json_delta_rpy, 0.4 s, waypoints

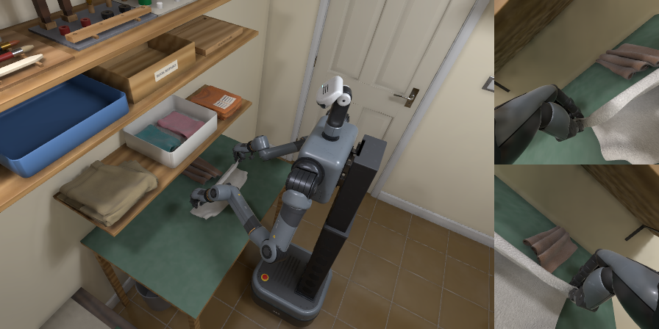R 521 -143 115, 13 -1 -99, 99 -2 13, 0, tips 16 34 123, 24 49 125, 6 49 126, -13 48 121. L 528 227 116, 12 0 -99, -99 2 -12, 0, tips 16 -41 123, 24 -57 126, 6 -56 125, -13 -48 121. Base. Camera -58 998 1365, 29 -64 -71, -88 -47 7

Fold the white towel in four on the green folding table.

{"right": {"position": {"x": -21.4, "y": -0.3, "z": 57.5}, "rotation": {"roll": 0.2, "pitch": 3.6, "yaw": 0.0}, "thumb": {"thumb_x": 4.4, "thumb_y": 30.6, "thumb_z": -13.3}, "index": {"index_x": -2.0, "index_y": -21.1, "index_z": -10.0}, "middle": {"middle_x": 0.0, "middle_y": -11.1, "middle_z": -6.4}, "ring": {"ring_x": -0.3, "ring_y": -0.1, "ring_z": 0.0}}, "left": {"position": {"x": -22.0, "y": 0.8, "z": 56.6}, "rotation": {"roll": 0.1, "pitch": 4.2, "yaw": -0.5}, "thumb": {"thumb_x": 5.0, "thumb_y": -31.7, "thumb_z": -16.1}, "index": {"index_x": -2.0, "index_y": 21.5, "index_z": -10.4}, "middle": {"middle_x": 0.0, "middle_y": 12.0, "middle_z": -6.2}, "ring": {"ring_x": -0.1, "ring_y": 0.1, "ring_z": 0.0}}}
